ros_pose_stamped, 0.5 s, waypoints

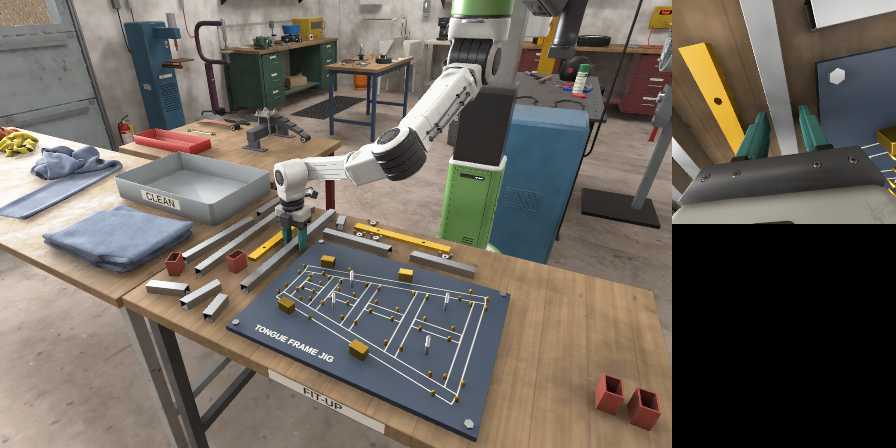R 628 -386 20, 0 0 -100, 1 100 0, 42. Base. Camera 1439 200 658, -76 -42 -50, -48 88 -1
pose: {position: {x: 0.6279, y: -0.3860, z: 0.0196}, orientation: {x: -0.005, y: -1.000, z: 0.000, w: 0.000}}
gripper: {position: 0.0421}
base: {forward: 0.0000, left: 0.0000, turn_left: 0.000}

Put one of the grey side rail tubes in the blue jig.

pose: {position: {x: 0.6282, y: -0.3859, z: 0.0199}, orientation: {x: -0.005, y: -1.000, z: 0.000, w: 0.000}}
gripper: {position: 0.0021}
base: {forward: 0.0002, left: 0.0000, turn_left: 0.000}
